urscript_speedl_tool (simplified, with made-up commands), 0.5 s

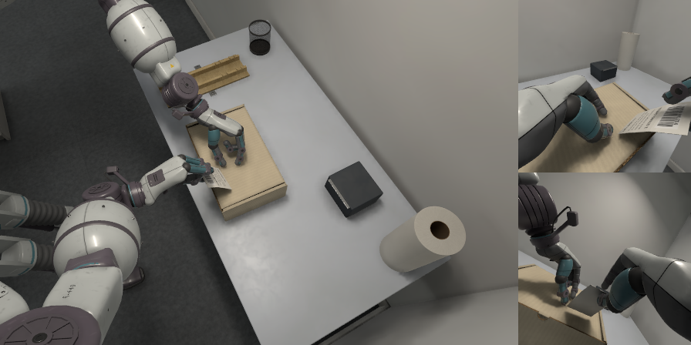R -149 787 376, 63 72 28, 66 -69 30, 5, tips 22 40 153, 24 76 155, 9 55 93. L -91 882 470, 8 81 -58, -100 3 -9, 11, tips 22 -36 153, 23 -81 155, 9 -54 93. Base. Camera 992, 0 90 44, 100 0 0

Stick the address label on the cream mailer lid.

right: speedl(in_tool([-0.003, 0.001, 0.001, 0.00, 0.00, 0.00]), a=5)
right: rq_move(244)
right: set_thumb([0.001, -0.003, -0.003])
right: set_index([0.000, 0.000, 0.000])
right: set_middle([0.000, 0.000, 0.000])
left: speedl(in_tool([0.000, 0.000, 0.000, 0.00, 0.00, 0.00]), a=5)
left: rq_move(227)
left: set_thumb([0.000, 0.002, 0.000])
left: set_index([0.000, 0.000, 0.000])
left: set_middle([0.000, 0.000, 0.000])
set_base([0.000, 0.000, 0.000])
